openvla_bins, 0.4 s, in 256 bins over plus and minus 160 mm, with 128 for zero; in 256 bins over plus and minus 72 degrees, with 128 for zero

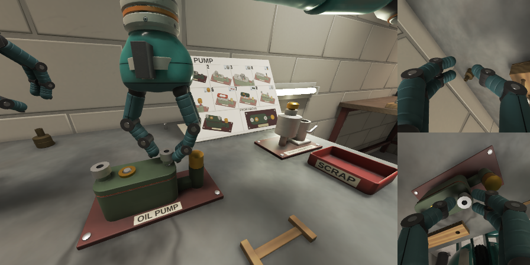R -52 25 209, 0 93 37, 100 2 -5, 23, tips 0 -21 145, 12 20 147, -12 20 147. L -324 -67 251, -10 54 83, -31 78 -55, 23, tips 0 21 145, 12 -20 147, -12 -19 146. Base. Camera 1021, 0 -92 -39

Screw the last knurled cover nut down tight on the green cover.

129 128 127 128 43 95 47 128 128 128 128 128 128 128 128 128 128 128 128 128 128 128 45 128 128 128 128 128 128 128 128 128 128 128 128
